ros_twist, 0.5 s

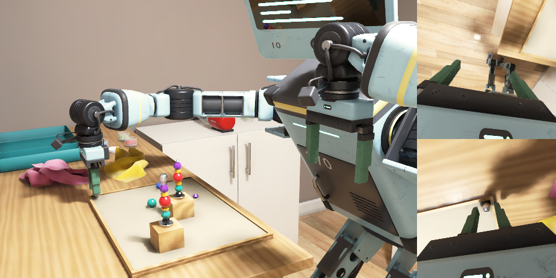R 663 -325 40, 0 0 -100, 0 -100 0, 35. L 338 250 211, 0 -1 -100, 1 -100 1, 110. Base. Camera 835 784 445, -41 -88 -25, -90 43 -3

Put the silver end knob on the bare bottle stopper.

right_twist: {linear: {x: 0.000, y: 0.000, z: -0.018}, angular: {x: 0.00, y: 0.00, z: 0.00}}
right_gripper: {position: 0.035}
left_twist: {linear: {x: 0.000, y: 0.000, z: 0.000}, angular: {x: 0.00, y: 0.00, z: 0.00}}
left_gripper: {position: 0.110}
cmd_vel: {linear: {x: 0.000, y: 0.000}, angular: {z: 0.000}}
